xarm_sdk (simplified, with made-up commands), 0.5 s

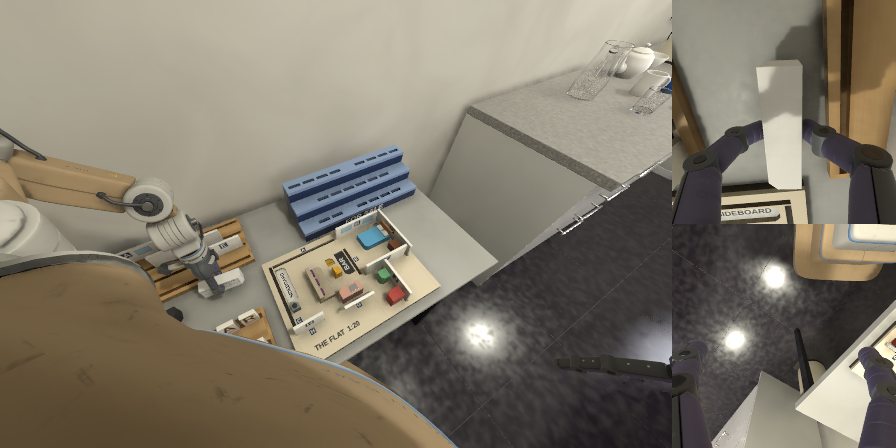R 281 -301 280, 0 0 -100, 0 100 0, 126, tips 0 -74 146, 0 74 147. L 171 453 56, 0 0 -100, 60 80 0, 23, tips 0 20 145, 0 -20 146. Base. Head 29 52. Camera 83 37 662, 54 30 -79, 48 -88 0
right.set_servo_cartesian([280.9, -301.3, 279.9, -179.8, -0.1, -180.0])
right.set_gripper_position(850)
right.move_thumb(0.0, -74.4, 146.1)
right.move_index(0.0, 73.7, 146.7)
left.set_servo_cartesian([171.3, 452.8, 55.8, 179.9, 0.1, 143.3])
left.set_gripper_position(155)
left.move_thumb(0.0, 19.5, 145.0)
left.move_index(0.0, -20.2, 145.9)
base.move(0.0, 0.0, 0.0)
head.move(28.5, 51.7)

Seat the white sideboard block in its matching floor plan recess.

right.set_servo_cartesian([280.9, -301.4, 279.9, -179.9, -0.2, -180.0])
right.move_index(0.0, 73.6, 146.8)
left.set_servo_cartesian([187.1, 427.1, 67.1, 180.0, 0.2, 159.4])
left.set_gripper_position(57)
left.move_thumb(0.0, -7.4, 132.0)
left.move_index(0.0, 20.0, 123.9)
head.move(28.4, 51.7)
